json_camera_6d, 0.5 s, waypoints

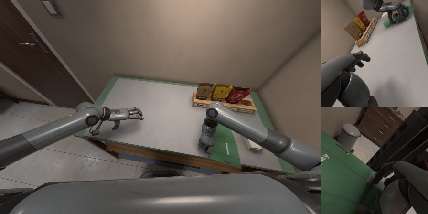R 250 208 609, 0 58 81, -31 77 -55, 37, tips 17 9 114, 27 83 116, 6 44 74, -13 40 67. L -184 94 619, 14 53 84, -91 39 -10, 96, tips 16 37 107, 32 -130 106, 6 -131 108, -21 -131 104. Base. Camera 631, 0 -59 -81
{"right": {"position": [0.250, 0.208, 0.609], "rotation": [0.952, 0.248, -0.180, -0.306, 0.774, -0.555], "gripper": 0.037, "thumb": [0.017, 0.009, 0.114], "index": [0.027, 0.083, 0.116], "middle": [0.006, 0.044, 0.074], "ring": [-0.013, 0.040, 0.067]}, "left": {"position": [-0.184, 0.094, 0.619], "rotation": [0.379, 0.752, -0.539, -0.915, 0.392, -0.097], "gripper": 0.096, "thumb": [0.016, 0.037, 0.107], "index": [0.032, -0.130, 0.106], "middle": [0.006, -0.131, 0.108], "ring": [-0.021, -0.131, 0.104]}, "base": [0.000, 0.000, 0.000]}

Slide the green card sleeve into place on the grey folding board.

{"right": {"position": [0.250, 0.214, 0.618], "rotation": [0.952, 0.249, -0.179, -0.307, 0.774, -0.553], "gripper": 0.026, "thumb": [0.017, 0.017, 0.107], "index": [0.027, 0.075, 0.109], "middle": [0.006, 0.043, 0.075], "ring": [-0.013, 0.040, 0.066]}, "left": {"position": [-0.184, 0.094, 0.619], "rotation": [0.380, 0.752, -0.539, -0.915, 0.392, -0.097], "gripper": 0.096, "thumb": [0.016, 0.038, 0.106], "index": [0.031, -0.130, 0.107], "middle": [0.006, -0.131, 0.108], "ring": [-0.021, -0.131, 0.104]}, "base": [0.000, 0.000, 0.000]}
